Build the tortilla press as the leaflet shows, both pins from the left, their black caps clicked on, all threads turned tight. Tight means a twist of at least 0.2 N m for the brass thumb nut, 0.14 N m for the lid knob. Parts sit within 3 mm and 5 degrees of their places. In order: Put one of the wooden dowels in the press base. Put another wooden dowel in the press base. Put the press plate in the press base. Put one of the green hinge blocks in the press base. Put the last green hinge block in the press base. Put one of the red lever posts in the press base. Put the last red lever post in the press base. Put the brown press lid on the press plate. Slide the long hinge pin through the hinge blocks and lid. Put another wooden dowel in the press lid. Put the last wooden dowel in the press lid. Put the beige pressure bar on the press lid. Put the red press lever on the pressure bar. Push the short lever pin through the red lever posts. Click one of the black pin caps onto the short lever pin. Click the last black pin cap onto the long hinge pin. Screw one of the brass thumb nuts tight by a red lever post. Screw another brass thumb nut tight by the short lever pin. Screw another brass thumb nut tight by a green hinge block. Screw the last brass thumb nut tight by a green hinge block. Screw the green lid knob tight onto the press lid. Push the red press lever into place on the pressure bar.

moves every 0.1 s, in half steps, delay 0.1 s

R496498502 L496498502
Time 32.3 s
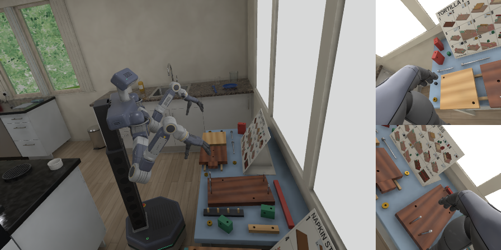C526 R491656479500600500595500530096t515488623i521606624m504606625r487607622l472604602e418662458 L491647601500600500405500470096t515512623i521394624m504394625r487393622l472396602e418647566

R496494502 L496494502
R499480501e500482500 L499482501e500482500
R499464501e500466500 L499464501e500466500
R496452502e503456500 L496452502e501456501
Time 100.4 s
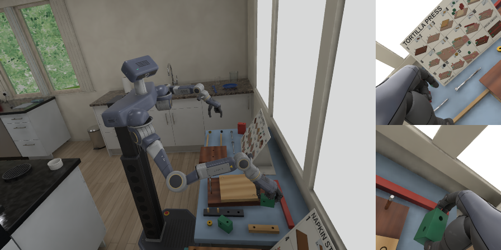C526 R570696437500600500595500470057t516511624i524583625m506583625r490542556l478541551e468659433 L529663609500600500405500530044t515493625i515413625m506457574r490460566l478461559e437617658

R506418561500490500500e534462502
R507422565500488500500
R506432572499488501500
R508458582499486501500
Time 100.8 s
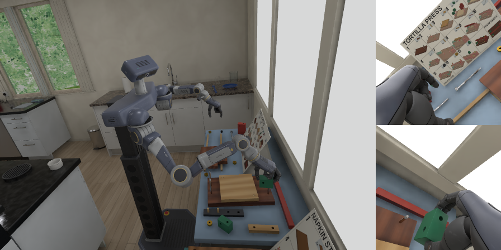C526 R572677453500600499598499478057t515511624i524583625m506583625r490542556l478541551e477650434 L529663609500600500405500530044t515493625i515413625m506457574r490460566l478461559e437617658

R511484593500484500500
R509514595500486500500e528498535
R509532589500486500500e522504535
R509542578500486500500e516510535
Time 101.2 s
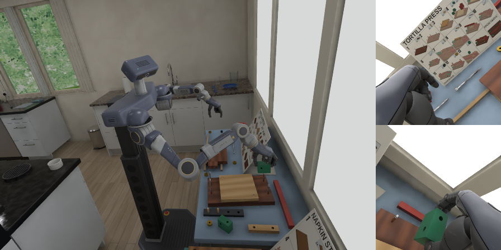C526 R575676473500600498599500489057t515511624i524583625m506583625r490542556l478541551e483649441 L529663609500600500405500530044t515493625i515413625m506457574r490460566l478461559e437617658

R506542564500490500500e514512532
R501540537500494500500e505514521
R499536513e496514510
R497520500
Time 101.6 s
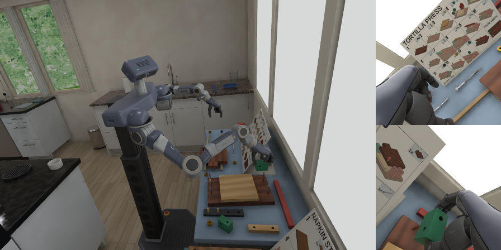C526 R577684484500600498600500495057t515511624i524583625m506583625r490542556l478541551e485651446 L529663609500600500405500530044t515493625i515413625m506457574r490460566l478461559e437617658

hold
R497500497
hold
hold
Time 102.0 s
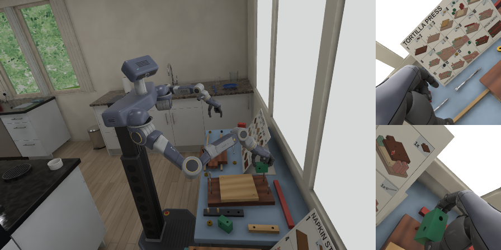C526 R577687484500600498600500496057t515511624i524583625m506583625r490542556l478541551e484653446 L529663609500600500405500530044t515493625i515413625m506457574r490460566l478461559e437617658

hold
hold
Rt502521497r500501500
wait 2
R497500497499502499500
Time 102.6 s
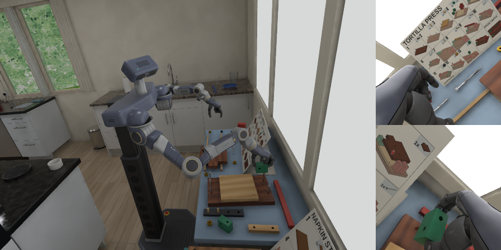C526 R577687484500600498600500496057t516511624i524583625m506583625r490543556l478541551e484653446 L529663609500600500405500530044t515493625i515413625m506457574r490460566l478461559e437617658

R497504497
R499506499
R499504499
R499506499
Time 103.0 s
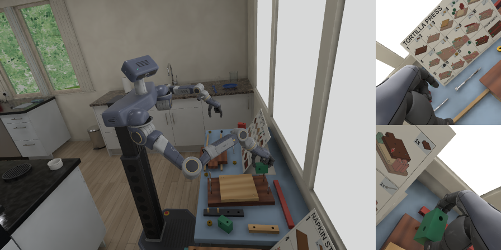C526 R577688484500600497600500495057t516511624i524583625m506583625r490543556l478541551e484653446 L529663609500600500405500530044t515493625i515413625m506457574r490460566l478461559e437617658

R497510497
R497514497
R499514499
R497512497
